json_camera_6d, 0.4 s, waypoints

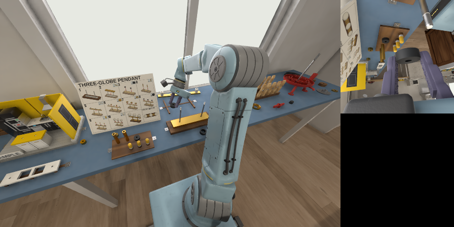R 7 -60 617, -35 89 30, 74 46 -49, 31. Base. Camera 1429, 0 -72 -69
{"arm": {"position": [0.007, -0.060, 0.617], "rotation": [0.569, -0.052, 0.821, 0.743, 0.461, -0.486], "gripper": 0.031}, "base": [0.000, 0.000, 0.000]}

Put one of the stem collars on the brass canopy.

{"arm": {"position": [0.139, -0.102, 0.630], "rotation": [0.568, -0.050, 0.821, 0.743, 0.459, -0.487], "gripper": 0.014}, "base": [0.000, 0.000, 0.000]}
